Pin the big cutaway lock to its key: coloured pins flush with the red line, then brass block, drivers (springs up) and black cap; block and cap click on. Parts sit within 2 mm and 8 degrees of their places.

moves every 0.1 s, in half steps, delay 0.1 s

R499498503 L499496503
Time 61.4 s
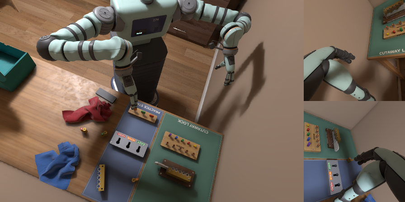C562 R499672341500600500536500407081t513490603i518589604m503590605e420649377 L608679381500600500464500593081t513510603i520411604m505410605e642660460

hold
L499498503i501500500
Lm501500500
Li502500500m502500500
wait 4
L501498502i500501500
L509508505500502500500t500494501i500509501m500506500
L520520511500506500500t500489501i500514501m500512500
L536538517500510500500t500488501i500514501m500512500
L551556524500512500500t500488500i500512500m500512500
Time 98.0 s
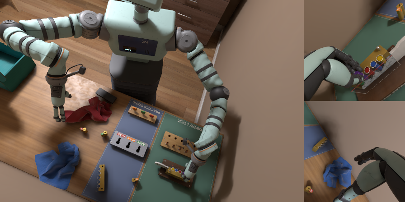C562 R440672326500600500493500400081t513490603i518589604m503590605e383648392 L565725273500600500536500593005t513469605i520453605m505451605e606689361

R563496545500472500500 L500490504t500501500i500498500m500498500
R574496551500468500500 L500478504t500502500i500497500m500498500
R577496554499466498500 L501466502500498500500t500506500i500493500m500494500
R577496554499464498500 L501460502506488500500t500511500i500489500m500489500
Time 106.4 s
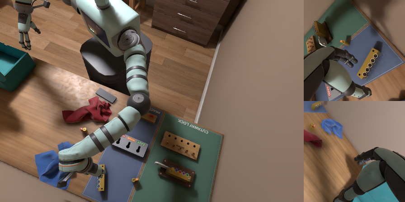C562 R389671405500600500481500402081t513490603i518589604m503590605e342648479 L464711272466594505407465511058t513496605i520426605m505425606e507656328

L522512495499466498500e471456504
L525520492499472498500e476476504
L527544491499484498500e481510495
L526562489e489534494
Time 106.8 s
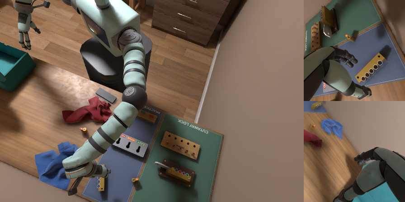C562 R389671406500600500481500402081t513490603i518589604m503590605e342648478 L469718269466594497406466492058t513496605i520426605m505425606e503651328

L517556495500500500500e491530495
L507540501
L502518504
hold
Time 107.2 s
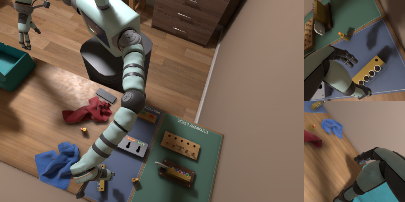C562 R389671405500600500481500402081t513490603i518589604m503590605e342648478 L471728268466594498406466492058t513496605i520426605m505425606e502656328

hold
hold
L496508506
L493524509
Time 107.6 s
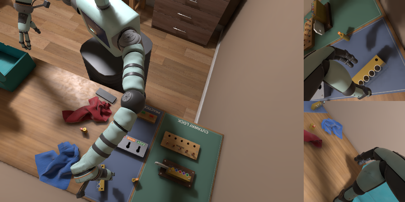C562 R389671405500600500481500402081t513490603i518589604m503590605e342648478 L471729268466594498406466492058t513496605i520426605m505425606e502656328

L494538507
L498544505
L500536504
L502522504
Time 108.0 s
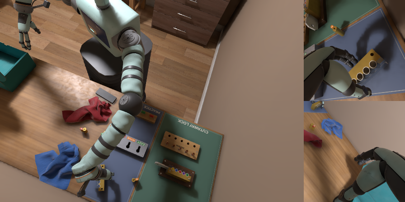C562 R389671405500600500481500402081t513490603i518589604m503590605e342648478 L470738269466594498406466492058t513496605i520426605m505425606e500661327

L502508504
hold
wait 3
Lt500496500i499506500m500505500
hold
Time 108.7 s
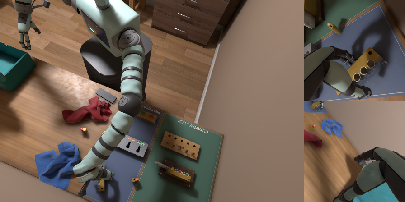C562 R389671405500600500481500402081t513490603i518589604m503590605e342648478 L470740269466594498406466492058t513496605i520426605m505425606e500662327

Lm500505500
Lt500497500i500505500m500505500
Lt500496500i500505500m500505500
Li500505500m500506500
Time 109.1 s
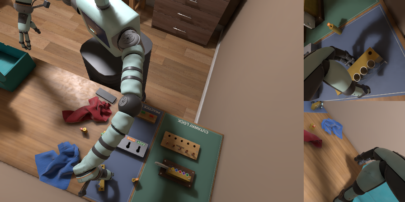C562 R389671405500600500481500402081t513490603i518589604m503590605e342648478 L470740269466594498406466492048t513492605i520432605m505431606e500662327

Lt500496500i500505500m500506500
Lt500496500i500499500m500506500
Lt500496500i500499500m500501499
Lt500495500
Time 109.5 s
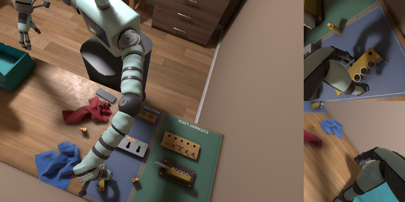C562 R389671405500600500481500402081t513490603i518589604m503590605e342648478 L470740269466594498406466492039t513487605i520436605m505437606e500662327

Lt500495500
Lt500496499i500502500m500504499
Lt501485497i499508499m500510498
Lt502475493i499514498m500515496
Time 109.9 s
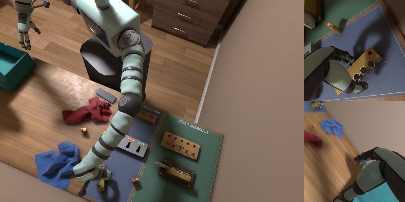C562 R389671405500600500481500402081t513490603i518589604m503590605e342648478 L470740269466594498406466492036t513484604i520436605m505436605e500662327

L501488502t502472491i499515497m499516495
L499472503t502471490i499516496m499517494
L499458503498504501500t502472491
L500450504500514500500t502474491m500517494
